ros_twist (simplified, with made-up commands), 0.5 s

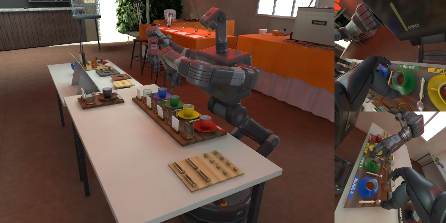R 302 -298 214, 0 0 -100, 36 93 0, 74, tips 14 2 124, 24 91 125, 6 92 126, -10 41 66, -21 39 59. L 283 -92 149, 1 -1 -100, 74 67 0, 86, tips 15 4 125, 24 -98 125, 6 -98 125, -10 -40 66, -21 -39 59. Base. Camera 976 1143 622, -42 -81 -40, -89 46 1

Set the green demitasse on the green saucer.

right_twist: {linear: {x: -0.001, y: 0.000, z: 0.000}, angular: {x: 0.00, y: 0.00, z: 0.00}}
right_gripper: {position: 0.074}
right_thumb: {thumb_x: 0.000, thumb_y: 0.000, thumb_z: 0.000}
right_index: {index_x: 0.000, index_y: 0.000, index_z: 0.000}
right_middle: {middle_x: 0.000, middle_y: 0.000, middle_z: 0.000}
right_ring: {ring_x: 0.000, ring_y: 0.000, ring_z: 0.000}
right_little: {little_x: 0.000, little_y: 0.000, little_z: 0.000}
left_twist: {linear: {x: 0.009, y: 0.016, z: 0.035}, angular: {x: 0.01, y: 0.00, z: 0.72}}
left_gripper: {position: 0.087}
left_thumb: {thumb_x: 0.000, thumb_y: 0.000, thumb_z: 0.000}
left_index: {index_x: 0.000, index_y: 0.000, index_z: 0.000}
left_middle: {middle_x: 0.000, middle_y: 0.000, middle_z: 0.000}
left_ring: {ring_x: 0.000, ring_y: 0.000, ring_z: 0.000}
left_little: {little_x: 0.000, little_y: 0.000, little_z: 0.000}
cmd_vel: {linear: {x: 0.000, y: 0.000}, angular: {z: 0.000}}
